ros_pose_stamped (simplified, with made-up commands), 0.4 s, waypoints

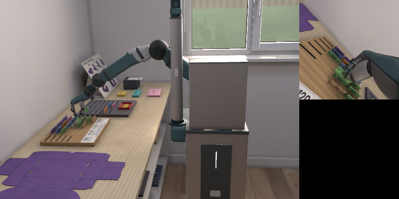R 110 718 95, 8 9 -99, -1 100 9, 0, tips 15 39 125, 24 53 126, 6 53 126. Base. Camera -1446 96 698, 94 14 -31, 13 -99 -4
pose: {position: {x: 0.1104, y: 0.7180, z: 0.0951}, orientation: {x: -0.005, y: 0.998, z: 0.046, w: 0.042}}
gripper: {position: 0.0000}
thumb: {thumb_x: 0.0149, thumb_y: 0.0388, thumb_z: 0.1246}
index: {index_x: 0.0236, index_y: 0.0530, index_z: 0.1257}
middle: {middle_x: 0.0058, middle_y: 0.0529, middle_z: 0.1256}
base: {forward: 0.0000, left: 0.0000, turn_left: 0.000}

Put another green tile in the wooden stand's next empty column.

pose: {position: {x: 0.1106, y: 0.7182, z: 0.0948}, orientation: {x: -0.005, y: 0.998, z: 0.046, w: 0.043}}
thumb: {thumb_x: 0.0158, thumb_y: 0.0457, thumb_z: 0.1221}
index: {index_x: 0.0232, index_y: 0.0499, index_z: 0.1243}
middle: {middle_x: 0.0057, middle_y: 0.0503, middle_z: 0.1240}
base: {forward: -0.0893, left: 0.0000, turn_left: 0.001}
